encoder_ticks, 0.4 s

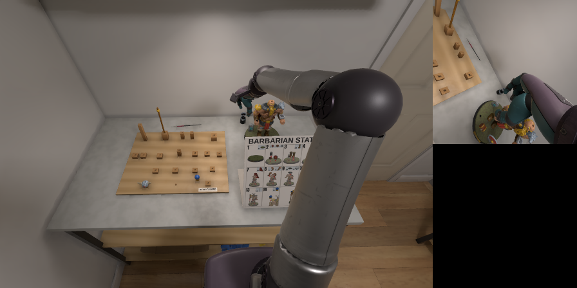R joints 14 29 18 85 1 29 -32, 661 14 250, 8 -17 -98, 90 45 0, 27, tips 15 18 124, 15 76 125, 7 44 74, -10 40 66, -22 39 60. Torso joints 716. Base. Camera 21 151 760, 66 -2 -75, -3 -100 0
2211,2383,2248,3020,2055,2376,1681,27,15,18,124,15,76,125,7,44,74,-10,40,66,-22,39,60,716,0,0,2048

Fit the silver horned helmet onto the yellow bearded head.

1935,2337,2078,3152,1960,2272,1995,27,15,18,124,15,76,125,7,44,74,-10,40,66,-21,39,59,716,0,0,2048
